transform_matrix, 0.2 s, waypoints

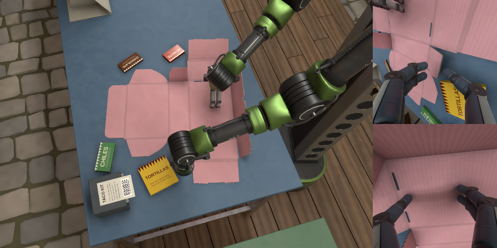R 425 33 18, 0 1 -100, -4 100 1, 87, tips 0 -54 145, 12 50 146, -12 51 146. L 550 296 69, 7 -57 -82, -10 81 -58, 30, tips 0 25 146, 12 -22 146, -12 -22 146. Base. Camera 531 678 1105, 0 -43 -90, -100 -1 0
right matrix: -0.999 -0.039 0.003 0.425 -0.039 0.999 0.013 0.033 -0.003 0.013 -1.000 0.018; gripper: 0.087; thumb: 0.000 -0.054 0.145; index: 0.012 0.050 0.146; middle: -0.012 0.051 0.146
left matrix: -0.993 -0.101 0.067 0.550 -0.121 0.810 -0.574 0.296 0.003 -0.578 -0.816 0.069; gripper: 0.030; thumb: 0.000 0.025 0.146; index: 0.012 -0.022 0.146; middle: -0.012 -0.022 0.146
base: 0.000 0.000 0.000

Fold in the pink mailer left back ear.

right matrix: -0.999 -0.040 0.003 0.424 -0.040 0.999 0.001 0.031 -0.003 0.001 -1.000 0.008; gripper: 0.085; thumb: 0.000 -0.052 0.145; index: 0.012 0.051 0.147; middle: -0.012 0.051 0.147
left matrix: -0.992 -0.102 0.069 0.551 -0.123 0.813 -0.569 0.295 0.002 -0.574 -0.819 0.035
